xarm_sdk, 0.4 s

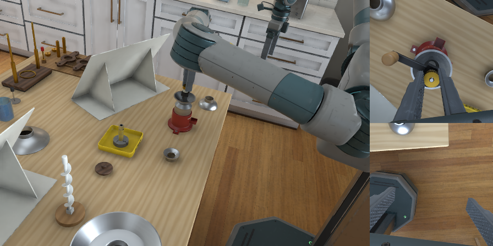R 418 -369 258, 0 0 -100, 0 -100 0, 128. L 621 -26 187, -1 0 -100, -71 70 0, 25. Base. Camera 218 970 791, 29 -76 -59, -88 -45 14
right.set_servo_cartesian([418.5, -369.4, 258.4, -179.9, 0.1, 0.0])
right.set_gripper_position(850)
left.set_servo_cartesian([621.1, -26.0, 186.8, 179.9, -0.4, -134.6])
left.set_gripper_position(167)
base.move(0.0, 0.0, 0.0)

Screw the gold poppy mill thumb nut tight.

right.set_servo_cartesian([419.0, -369.3, 258.1, -180.0, 0.0, 0.0])
left.set_servo_cartesian([624.3, -23.5, 186.9, 179.9, -0.1, -190.0])
left.set_gripper_position(1)
base.move(0.2, 0.0, 0.0)
